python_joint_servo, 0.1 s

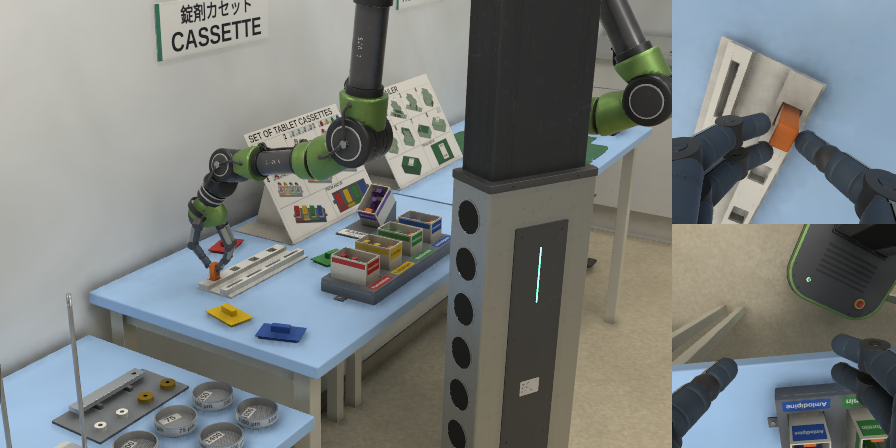R joints -26 -40 123 -40 -81 -88, 222 -229 154, 0 1 -100, -49 87 1, 68, tips 0 -43 145, 12 42 147, -12 42 147. L joints 29 -2 80 -15 -45 -153, 420 425 56, -6 -6 -100, 67 74 -9, 16, tips 0 17 146, 12 -18 146, -12 -15 147. Torso joints 829. Base. Camera -1414 1069 860, 83 -43 -35, -46 -89 0
right.servo_j([-0.447, -0.707, 2.140, -0.697, -1.422, -1.531])
right.gripper.move(0.068)
right.move_thumb(0.000, -0.043, 0.145)
right.move_index(0.012, 0.042, 0.147)
right.move_middle(-0.012, 0.042, 0.147)
left.servo_j([0.497, -0.044, 1.399, -0.268, -0.790, -2.675])
left.gripper.move(0.016)
left.move_thumb(0.000, 0.017, 0.146)
left.move_index(0.012, -0.018, 0.146)
left.move_middle(-0.012, -0.015, 0.147)
torso.move(0.829)
base.move(0.000, 0.000, 0.000)

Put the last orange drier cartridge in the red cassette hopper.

left.servo_j([0.499, -0.046, 1.409, -0.265, -0.795, -2.679])
left.gripper.move(0.007)
left.move_thumb(0.000, 0.012, 0.146)
left.move_index(0.012, -0.014, 0.147)
left.move_middle(-0.012, -0.009, 0.147)
